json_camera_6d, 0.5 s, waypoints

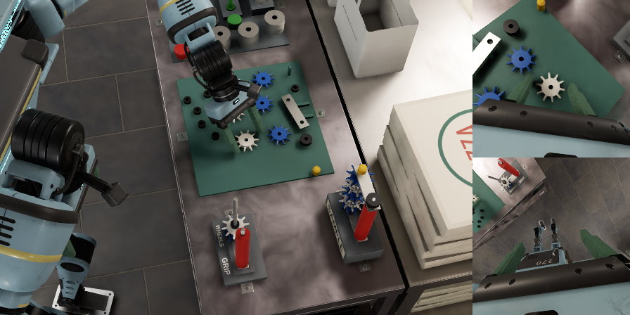R -235 86 1034, 0 51 86, -21 84 -50, 110. L 25 -46 1564, 37 77 53, -71 60 -37, 68. Base. Camera 1334, 0 -52 -86
{"right": {"position": [-0.235, 0.086, 1.034], "rotation": [0.978, 0.181, -0.105, -0.209, 0.839, -0.503], "gripper": 0.110}, "left": {"position": [0.025, -0.046, 1.564], "rotation": [0.597, 0.239, -0.766, -0.712, 0.598, -0.369], "gripper": 0.068}, "base": [0.000, 0.000, 0.000]}

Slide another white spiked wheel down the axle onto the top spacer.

{"right": {"position": [-0.236, 0.086, 1.034], "rotation": [0.978, 0.180, -0.105, -0.209, 0.839, -0.503], "gripper": 0.110}, "left": {"position": [0.024, -0.044, 1.567], "rotation": [0.598, 0.238, -0.766, -0.711, 0.598, -0.369], "gripper": 0.028}, "base": [0.000, 0.000, 0.000]}
